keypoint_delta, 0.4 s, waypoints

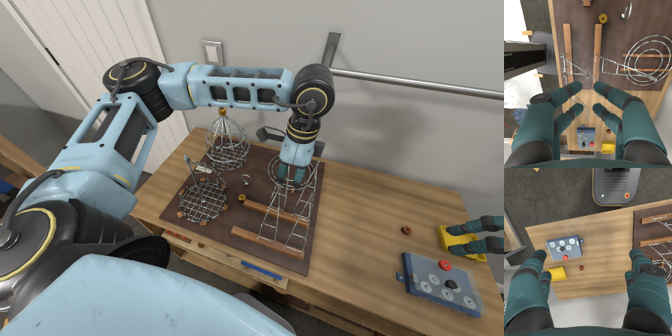R 403 317 75, 0 100 0, -87 0 50, 112, tips 19 -66 131, 19 66 131, -19 66 131, -19 -66 131. L 95 371 281, -1 100 -2, 34 2 94, 14, tips 19 15 131, 19 -15 131, -19 -15 131, -19 15 131. Base. Head 30 50. Camera 666, 0 77 64, 100 0 0

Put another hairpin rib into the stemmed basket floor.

R500500500 L499536499501500502498499494t500501500i500499500m500500500r500500501 B500500500
